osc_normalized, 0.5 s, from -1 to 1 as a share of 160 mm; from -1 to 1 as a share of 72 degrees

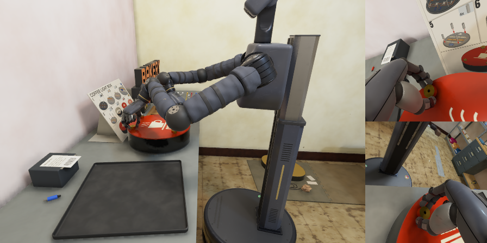R 427 -11 103, -2 1 -100, -90 44 2, 22, tips 16 27 125, 24 63 125, 7 64 126, -10 40 66, -21 39 59. L 616 185 104, 2 0 -100, -77 -64 -2, 24, tips 14 -25 125, 24 -64 125, 7 -64 125, -10 -41 66, -21 -39 59. Base. Camera 135 1036 504, 24 -90 -37, -97 -26 0

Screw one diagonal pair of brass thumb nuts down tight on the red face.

[-0.003, 0.002, -0.001, -0.003, -0.004, -0.190, 0.91, 0.001, 0.094, -0.028, -0.011, -0.040, -0.017, -0.001, -0.045, -0.020, 0.001, 0.000, -0.037, 0.004, 0.008, -0.026, 0.003, -0.004, -0.003, 0.001, 0.001, -0.197, 0.90, 0.008, -0.093, -0.027, -0.009, 0.046, -0.015, -0.006, 0.039, -0.019, 0.000, 0.000, -0.025, 0.004, 0.000, -0.022, 0.000, 0.000, 0.000]
